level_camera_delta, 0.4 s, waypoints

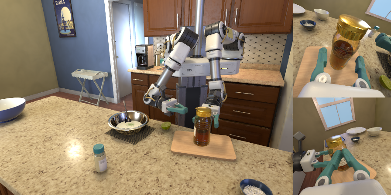R 141 300 674, 65 0 -76, -76 0 -65, 0. L 230 349 662, -51 31 -80, -84 0 54, 72. Camera 442, -1 33 94, 100 3 0

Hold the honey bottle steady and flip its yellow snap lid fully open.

R501500501500500499500 L485511476500499500500
